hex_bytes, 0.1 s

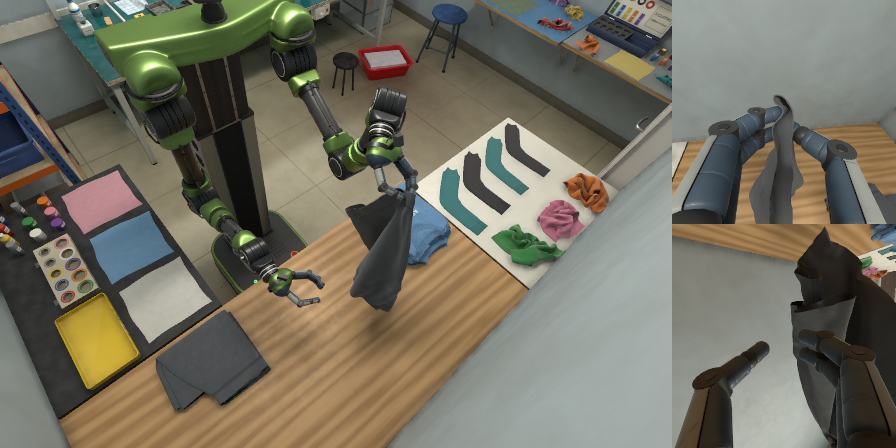R 14 1080 436, 96 18 -19, 20 0 98, 31, tips 0 -25 146, 12 24 147, -12 24 147. L 208 686 524, 45 40 -80, -87 0 -49, 0, tips 0 3 141, 12 -9 145, -12 -9 145. Base. Camera 2160, 6 84 54, 100 -7 0

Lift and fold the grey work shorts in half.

8038017F4800800800BBE8007F480080081880080081A800800800800800800800FFF800800800800800800800800800800800800
